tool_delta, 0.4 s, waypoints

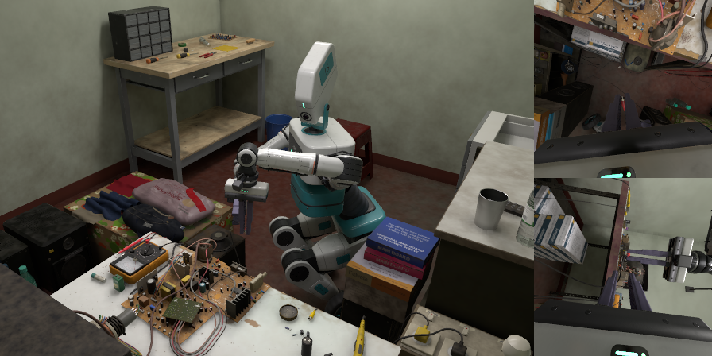R -97 845 1282, -4 0 -100, -1 -100 0, 24. L -60 826 1183, -4 100 -7, -99 -3 16, 9. Camera 866, 1 47 88, 100 -1 0

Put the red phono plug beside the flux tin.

R501500446500499500574 L549417489500505514491
